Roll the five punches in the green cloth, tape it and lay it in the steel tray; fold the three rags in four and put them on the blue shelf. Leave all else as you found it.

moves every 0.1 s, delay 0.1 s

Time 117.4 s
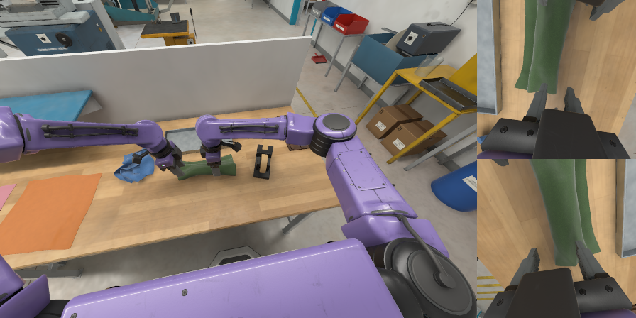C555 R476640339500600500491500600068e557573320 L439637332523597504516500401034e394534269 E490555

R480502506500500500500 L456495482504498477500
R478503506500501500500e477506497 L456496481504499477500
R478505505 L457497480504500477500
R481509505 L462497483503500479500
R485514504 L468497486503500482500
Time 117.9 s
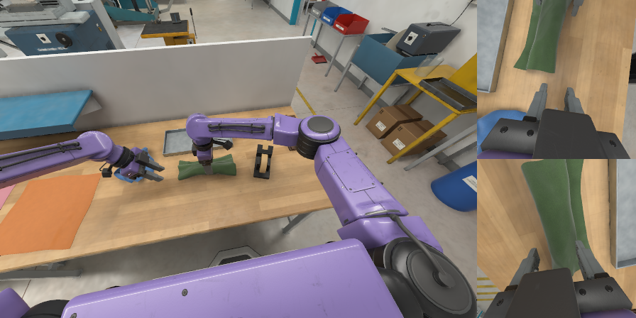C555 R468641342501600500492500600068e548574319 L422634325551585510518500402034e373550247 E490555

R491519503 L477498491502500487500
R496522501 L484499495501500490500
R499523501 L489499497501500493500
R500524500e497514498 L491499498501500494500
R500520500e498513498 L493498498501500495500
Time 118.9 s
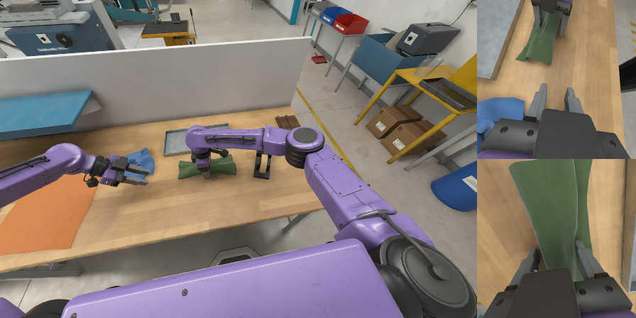C555 R465654342500600500492500600068e544582317 L413634322566574512518500402034e368558239 E490555

hold
R500500500500501500495
hold
R501499500500500500495
R500499500500500500495
R500499500500500500495
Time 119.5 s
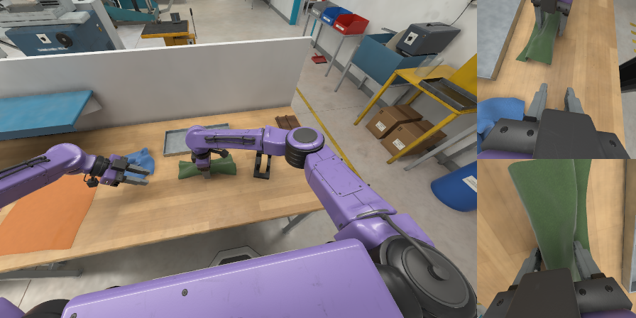C555 R465654342500600500492500600058e544582317 L413634322566574512518500402034e368558239 E490555

R500500500500500500495
R500500500500500500495
R500500500500500500495
hold
R501500500500500500495
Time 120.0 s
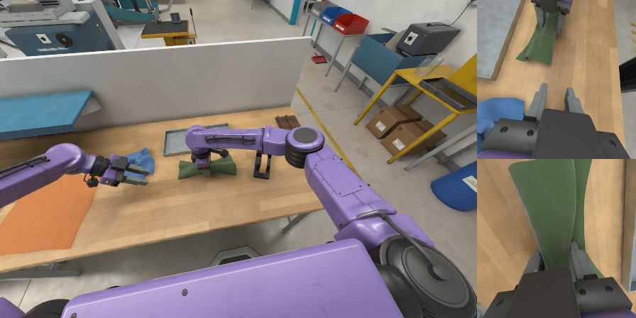C555 R465654342500600500492500600048e543582317 L413634322566574512518500402034e368558239 E490555

hold
R501500499500500500495
hold
R500500500500500500495
hold
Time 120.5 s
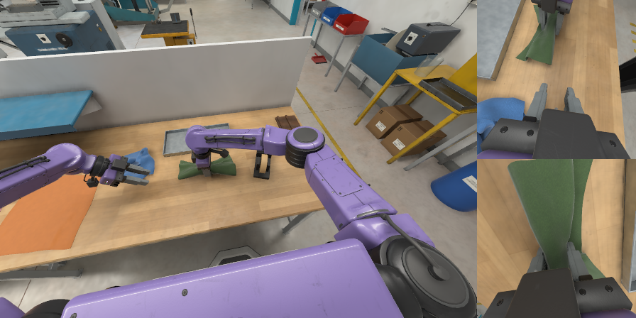C555 R465654342500600500492500600034e544581318 L413634322566574512518500402034e368558239 E490555

R500500500500500500497
hold
hold
hold
hold
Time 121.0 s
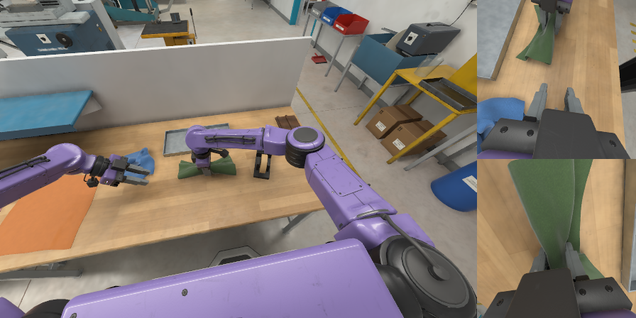C555 R465654342500600500492500600032e544581318 L413634322566574512518500402034e368558239 E490555

hold
hold
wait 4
R500500500503500501496
R500500499508500501500
R500500498513500502496
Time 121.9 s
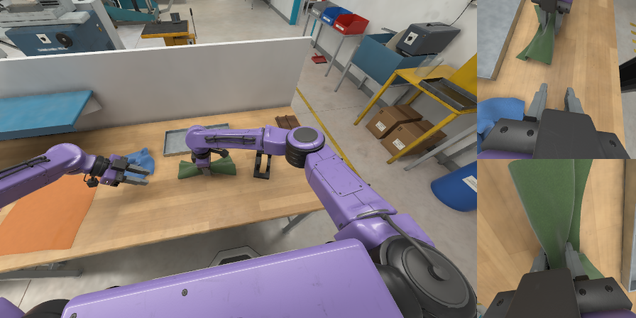C555 R465654342500600502492498600030e544581318 L413634322566574512518500402034e369558239 E490555

R500499498518499502500e510493503
R500498498520499502500
R500497498521499502500
R500497498522500502500
R500496499522500502500e500490501
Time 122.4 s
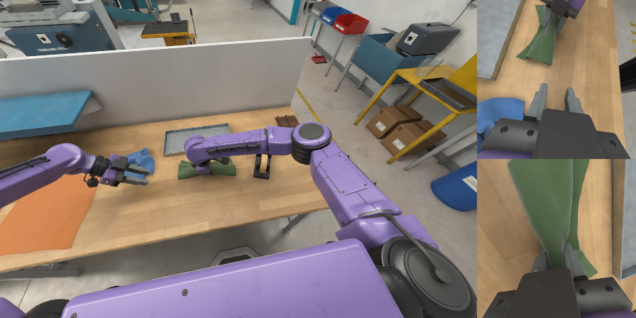C555 R465653342497596529492471595028e547577319 L413634322566574512518500402034e368558239 E490555

R500496499522500502500e498492500
R500496499522500502500e495494500 Le499503498
R500495499523500502500e493493499
R500495499522500502500e489496498
R500495499519500502500
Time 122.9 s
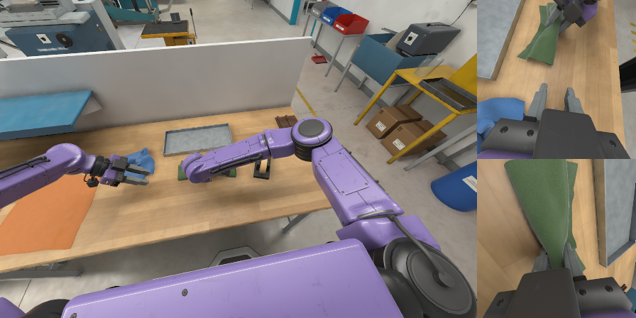C555 R466652341495584553493446584027e546574319 L413634322566574512518500402034e368559239 E490555

R500496500515500501500
hold
R500499500505500500500
hold
hold
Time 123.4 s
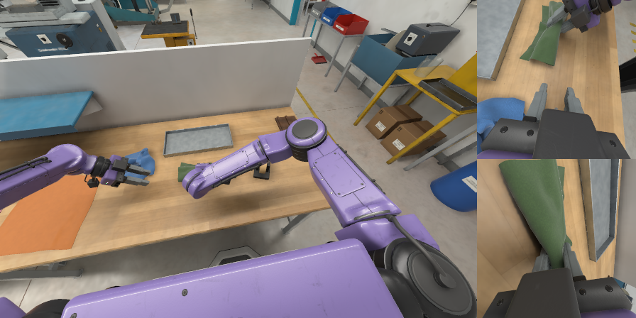C555 R466652341494575566494434574026e543575318 L413635322566574512518500402034e368559239 E490555

hold
R501499498499500500514
R501498495498500500500
R501497492497500500500
R501499488496500499500
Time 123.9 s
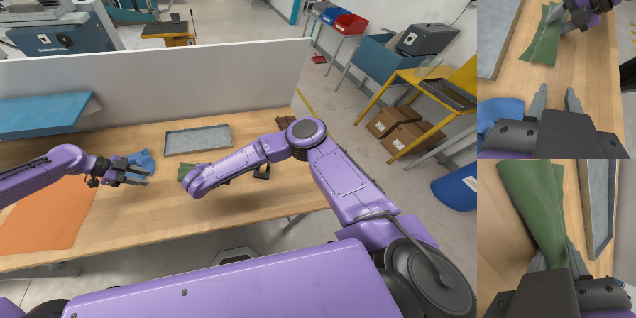C555 R466651341494575566494434575040e543574318 L413635322566574512518500402034e368559239 E490555

R501499486495500499500
R502499485494500499497
R502500485493500500496
R502500485493500500500
R501501486494500500503e504501501
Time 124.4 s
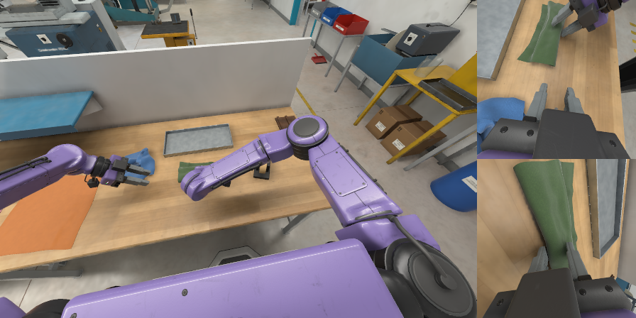C555 R466651335495580559494440580036e544573318 L413635322566574512518500402034e368559239 E490555

R501501486e501503500
R501501486497500499500
R501500486497500499500
R501501486
R501500486497500500500
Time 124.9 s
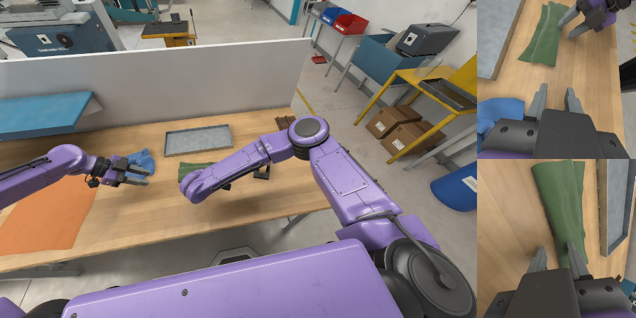C555 R467652330495583556493444583039e544574318 L413635322566574512518500402034e368559240 E490555

R502500486
R502500487498500500500
R501500489498500500500
R501500491
hold
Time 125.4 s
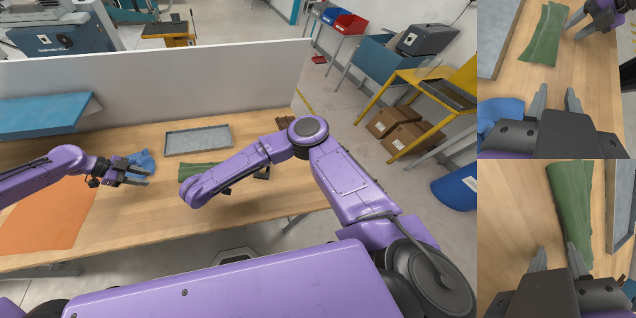C555 R467652325495584553493446584039e543573318 L413635322566574512518500402034e368559240 E490555

hold
hold
hold
R500494501497500500496e504501501 Le500506498
R499488503494500499500e508499503
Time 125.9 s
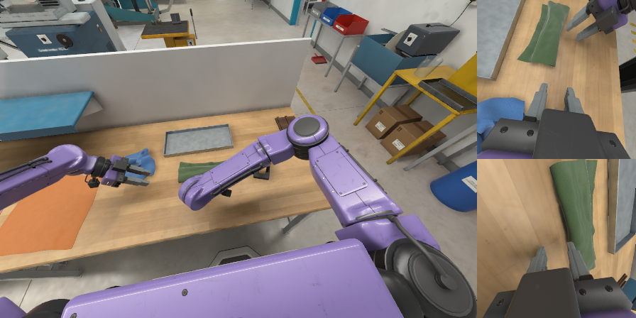C555 R467651324495585552493447585035e544572318 L413635322566574512518500402034e368559239 E490555

R499481509489499499496
R499477514485499498500
R498482521481499498496
R498489528479500498500
R497495532479500499496e507512501
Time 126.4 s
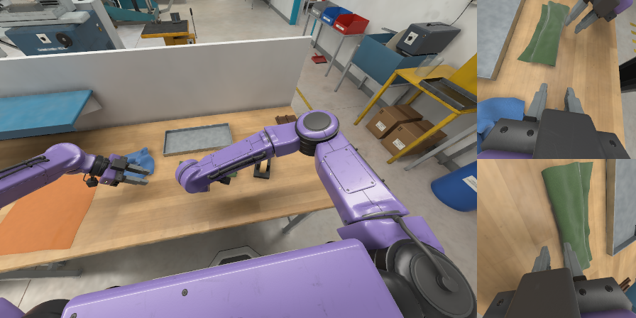C555 R467643328497593538491462592027e548570319 L413634322566574512518500402034e368559239 E490555

R497498534478500499500e501516500
R497500534479500499496e493517499
R497503531479500499500
R498507523483500499496
R499512515488500499500
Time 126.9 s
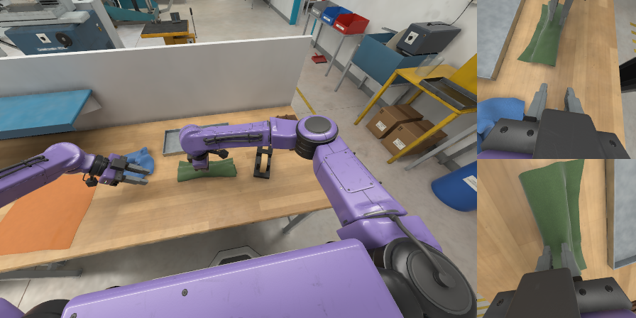C555 R465642341500600510491490599015e546575319 L413633322566574512518500402034e368559239 E490555

R499513508493500500496
R500512504496500500500
R500508501498500500497
R500504500499500500500
hold
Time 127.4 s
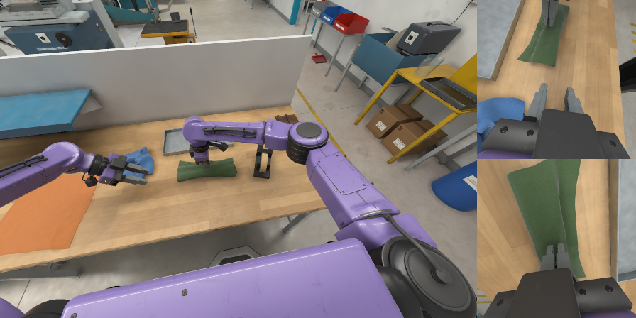C555 R465646344500600500491500600007e544578318 L413633322566574512518500402034e368559239 E490555

R500500500
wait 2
R501501500500500500503
R501502500500500500503
R500504500
R500505501500500500497
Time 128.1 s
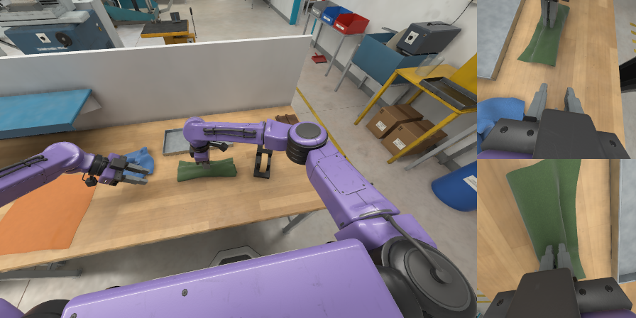C555 R465647344500600500491500600010e544578318 L413633322566574512518500402034e368559239 E490555

R500506501
R500506500
R500506500
R500500500
hold
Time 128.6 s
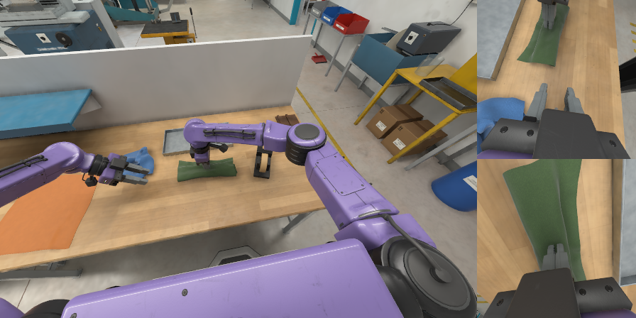C555 R465649344500600500491500600004e543579318 L413633322566574512518500402034e368559239 E490555

hold
hold
hold
hold
hold
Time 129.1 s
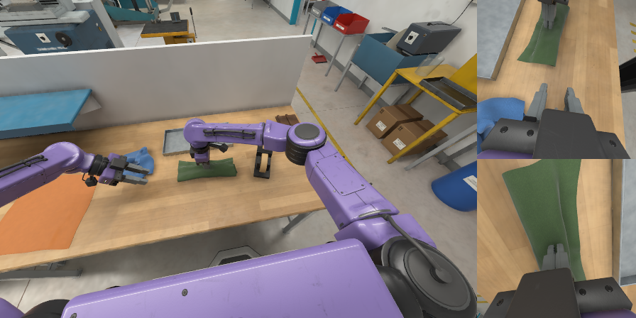C555 R465648344500600500491500600004e543578318 L413633322566574512518500402034e368559239 E490555

hold
R501501500
R501502498
R501503496
R501503494
R501503494
R501502493
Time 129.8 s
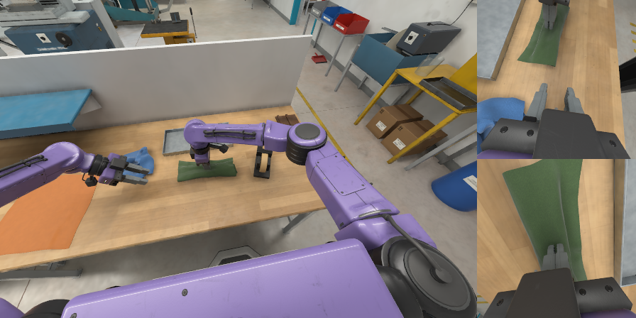C555 R465649343500600500491500600004e544578318 L413633322566574512518500402034e368559239 E490555

R501501493
R501501493
R501501493
R501501493
R500501492
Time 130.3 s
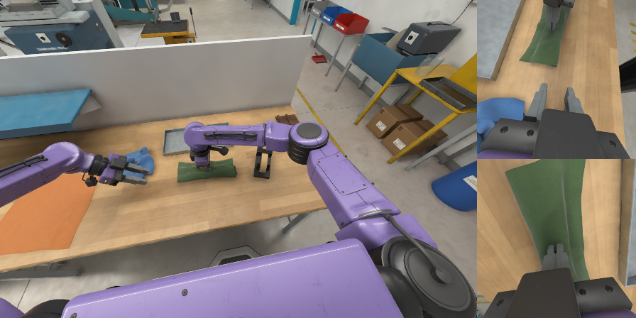C555 R466649341500600500491500600003e545578318 L413633322566574512518500402034e368559239 E490555

R500501492
R500501493
R501501493
R501501492
R501501492
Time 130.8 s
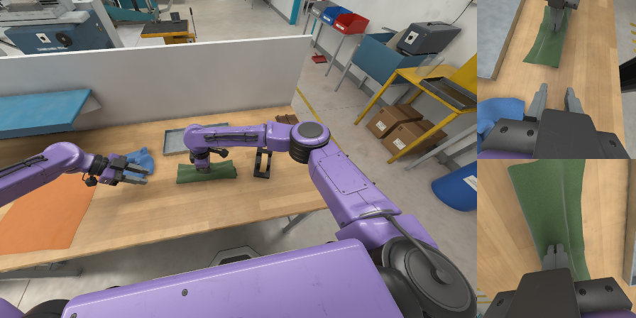C555 R466649338500600500491500600003e546577318 L413633322566574512518500402034e368559239 E490555

R501501492
R501502492
R501502492
R501501493
R501501492
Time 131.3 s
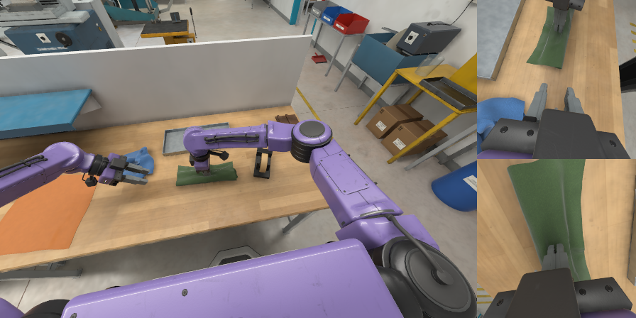C555 R466649335500600500491500600003e546577319 L413633322566574512518500402034e368559239 E490555

R500502492
R500502492
R500501492
R501501492
hold
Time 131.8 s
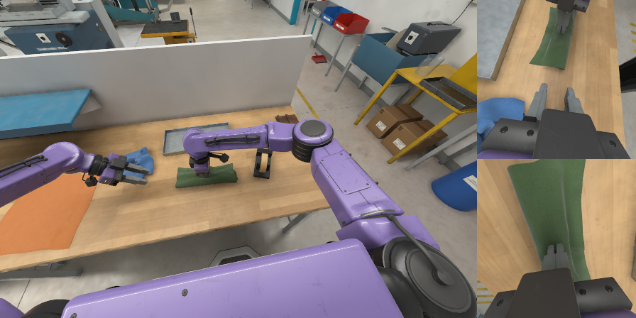C555 R466649333500600500491500600003e547576319 L413633322566574512518500402034e368559239 E490555

R501501496
hold
R500501498
hold
hold
R500498499500499500532 L506501502499500504503
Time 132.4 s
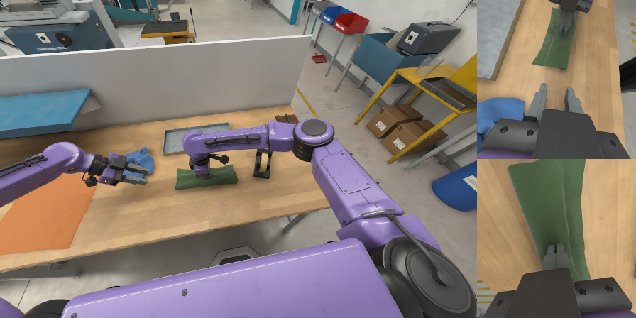C555 R466649332500600500491500600003e547576319 L413633322566574512518500402034e368559239 E490555

R500495499 L512503505499500508500
R500490499 L520505509498500514500
R501487499 L526506512497500519500
R502485501 L530507514496500522500
R506486502 L531507514496500524500
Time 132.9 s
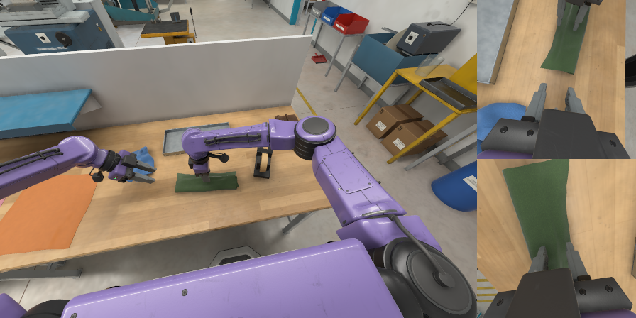C555 R467646332500600500490500599035e548573319 L421634325551585509518500402037e373550248 E490555

R514487504e517495502 L531508512496501523500
R524490506 L531509510497502523500
R533493507499499500500 L530510507497503522500
R540496509 L529510506498503522500
R543498510500498500500e540498502 L528510505498503521500
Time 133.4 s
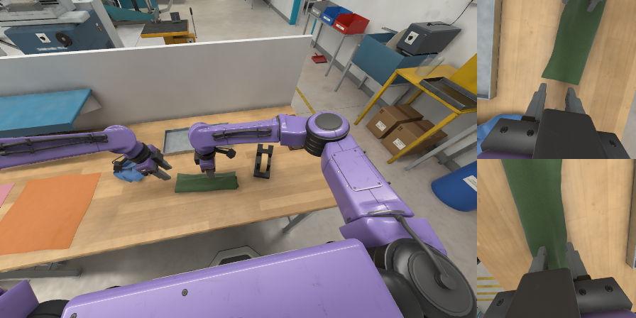C555 R475642334500600500490500599035e557571320 L432638329523597504516500401037e390536266 E490555

R542499510500498500500e540499500 L527509505498503520500
R536499508e534500499 L523508504498503517500
R528499506e526500497 L518506503498502513500
R518500503 L511504502499501508500
hold
